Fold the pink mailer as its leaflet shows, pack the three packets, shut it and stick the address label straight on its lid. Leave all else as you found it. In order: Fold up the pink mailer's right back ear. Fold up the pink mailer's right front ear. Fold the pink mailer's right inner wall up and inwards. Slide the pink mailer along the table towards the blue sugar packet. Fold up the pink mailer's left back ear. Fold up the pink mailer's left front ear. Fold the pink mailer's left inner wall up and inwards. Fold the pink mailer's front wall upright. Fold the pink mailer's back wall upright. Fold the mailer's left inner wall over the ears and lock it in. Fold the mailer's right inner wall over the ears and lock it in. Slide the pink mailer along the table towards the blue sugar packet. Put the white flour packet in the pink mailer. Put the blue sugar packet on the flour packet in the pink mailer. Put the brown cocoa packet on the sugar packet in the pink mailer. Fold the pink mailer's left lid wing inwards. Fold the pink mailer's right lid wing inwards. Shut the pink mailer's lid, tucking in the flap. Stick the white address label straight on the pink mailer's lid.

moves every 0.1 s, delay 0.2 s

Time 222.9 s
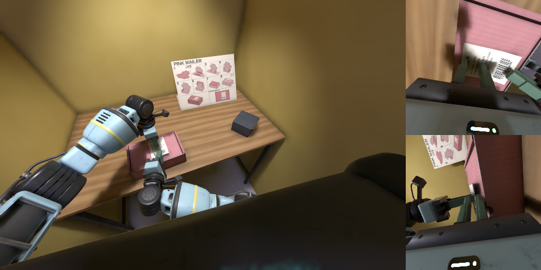C551 R449631334490526596511596475012e531619273 L441634351500600500540500409026e408583281

R509496482499500499504 L500502499
R511493476 L501496498
R512489472499500499508e511507491 L503490493
R515485468498500499500e511506491 L508490480
R515484467498501499500e509506489 L514496468
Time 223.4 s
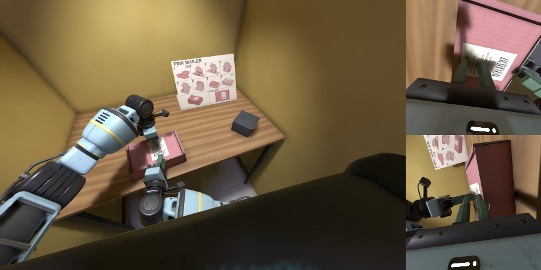C551 R453628325490527596512596474023e535621269 L442633350500600500541500409026e407583281

R510490479 L514503469499500500500
R504497493 L510506477
R501500500500500500500 L505509489
L501511497
L500508500
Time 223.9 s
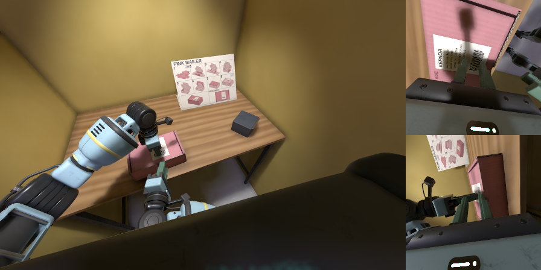C551 R458623315491529595513595472024e539624266 L448633337500600500540500409026e402588275

hold
hold
hold
R499501501500500500518 L500494500
R499500501500500500536 L498484499500500500509
R500499500 L490478497502500501500
